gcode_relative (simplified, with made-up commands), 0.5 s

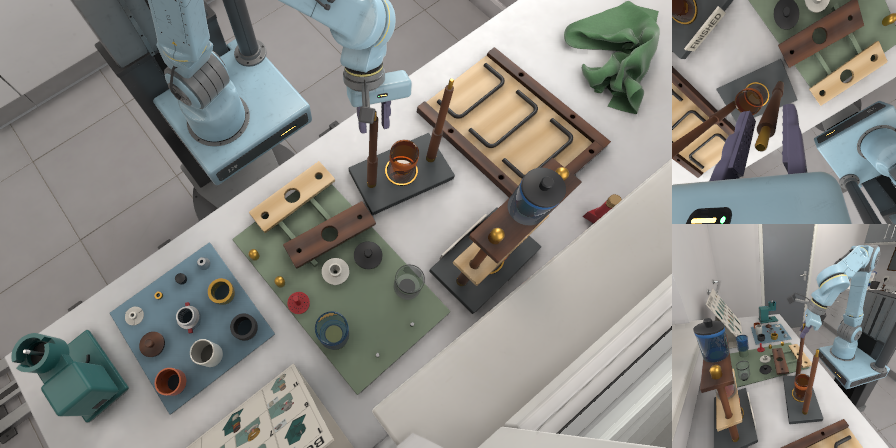R 480 159 285, 31 -21 -93, -41 -91 7, 31. Base. Camera 853 -145 1055, -31 18 -93, 61 79 -5

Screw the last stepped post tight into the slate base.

G91 G1 X-0.5 Y0.5 Z-5.2 A10.2 B15.2 C4.8 S30.8
